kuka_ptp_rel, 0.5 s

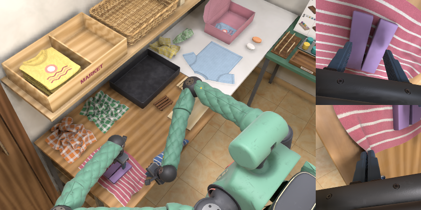R joints 76 13 -111 128 32 -97 27, 500 124 835, 57 4 -82, 82 5 58, 2. L joints 94 49 -115 119 81 -69 -12, 649 200 865, 0 0 -100, -99 -12 0, 60. Torso joints 699. Base. Camera -25 700 2474, 39 -46 -80, -73 -68 4

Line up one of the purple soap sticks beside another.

R: PTP_REL {A1 -0.01, A2 -0.04, A3 -0.01, A4 0.00, A5 -0.01, A6 -0.05, A7 0.02}
R: GRIP(0.4)
L: PTP_REL {A1 -1.73, A2 -2.09, A3 0.35, A4 -3.47, A5 -0.23, A6 0.92, A7 -1.01}
